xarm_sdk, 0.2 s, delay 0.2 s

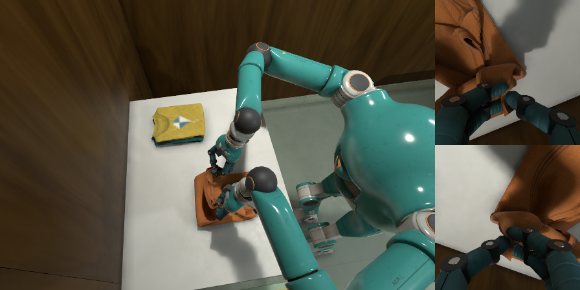R 572 -71 906, 42 10 -90, -52 84 -15, 0, tips 0 -5 142, 12 7 145, -12 8 145. L 571 63 905, 41 -8 -91, 52 84 16, 0, tips 0 6 142, 12 -7 144, -12 -8 144. Base. Camera 587 301 1660, -4 -52 -85, -99 11 -2
right.set_servo_cartesian([571.9, -71.1, 906.1, -170.6, 23.5, -144.6])
right.set_gripper_position(0)
right.move_thumb(0.0, -5.3, 142.3)
right.move_index(11.5, 6.7, 144.7)
right.move_middle(-11.5, 7.9, 145.0)
left.set_servo_cartesian([570.6, 63.0, 905.5, 170.0, 23.0, 144.2])
left.set_gripper_position(0)
left.move_thumb(0.0, 6.1, 141.5)
left.move_index(11.5, -7.0, 143.9)
left.move_middle(-11.5, -7.9, 144.1)
base.move(0.0, 0.0, 0.0)

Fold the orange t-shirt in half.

right.set_servo_cartesian([538.3, -72.2, 875.6, -167.9, 27.3, -143.4])
right.move_thumb(0.0, 10.3, 133.8)
right.move_index(11.5, -6.2, 138.1)
right.move_middle(-11.5, -7.2, 137.9)
left.set_servo_cartesian([536.4, 62.5, 874.9, 167.4, 26.5, 143.0])
left.move_thumb(0.0, -8.0, 133.8)
left.move_index(11.5, 5.3, 138.1)
left.move_middle(-11.5, 4.5, 138.4)
base.move(-0.2, 0.0, 0.0)
